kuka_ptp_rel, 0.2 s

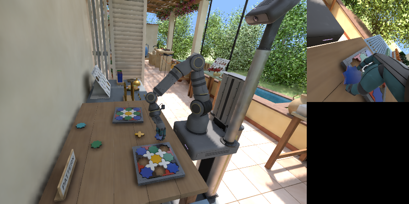R joints 66 15 62 129 26 58 -122, 330 66 54, 0 -1 -100, -21 98 0, 28, tips 13 12 104, 13 67 105, 6 38 53. Torso joints 526. Base. Camera 555 651 561, -25 -87 -43, -97 25 7

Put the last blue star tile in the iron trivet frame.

PTP_REL {A1 -6.61, A2 3.03, A3 0.25, A4 -0.75, A5 -2.32, A6 -2.39, A7 2.67}
GRIP(13.0)
